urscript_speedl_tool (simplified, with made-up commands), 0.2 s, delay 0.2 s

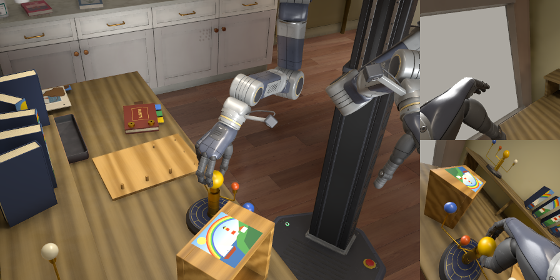R 17 692 813, -8 99 -9, -65 -12 -75, 39, tips 15 19 124, 24 72 125, 7 73 125, -9 40 59, -21 39 54. L 318 458 496, -34 85 -40, -28 31 91, 96, tips 15 12 123, 21 -106 124, 4 -106 125, -13 -107 122, -28 -104 102. Base. Camera 847, 0 58 82, 100 -1 0

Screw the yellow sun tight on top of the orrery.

right: speedl(in_tool([0.001, 0.000, -0.002, -0.02, -0.20, 1.66]), a=5)
right: rq_move(190)
right: set_thumb([-0.008, -0.061, 0.015])
right: set_index([0.005, 0.030, 0.007])
right: set_middle([0.000, 0.033, 0.009])
right: set_ring([0.000, 0.000, 0.000])
right: set_little([0.000, 0.000, 0.000])
left: speedl(in_tool([0.000, 0.000, 0.000, 0.00, 0.00, 0.00]), a=5)
left: rq_move(0)
left: set_thumb([0.000, 0.000, 0.000])
left: set_index([0.000, 0.000, 0.000])
left: set_middle([0.000, 0.000, 0.000])
left: set_ring([0.000, 0.000, 0.000])
left: set_little([0.000, 0.000, 0.000])
set_base([0.000, 0.000, 0.00])
